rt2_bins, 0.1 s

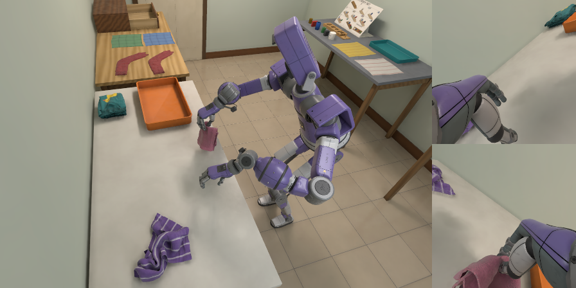R 558 -75 167, 10 0 -99, 99 0 10, 2, tips 8 32 124, 21 47 125, 9 51 127, -13 49 123. L 598 206 92, 20 -5 -98, -96 20 -21, 59, tips 15 -10 125, 21 -84 126, 4 -83 126, -13 -85 122. Base. Camera 820 857 1034, -23 -66 -71, -96 28 5

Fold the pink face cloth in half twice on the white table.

0 128 128 128 128 127 127 255 128 128 128 128 128 128 128 128 128 128 128 128 128 128 128 128 128 128 98 128 128 128 128 128 128 128 128 128 128 128 128 128 128 128
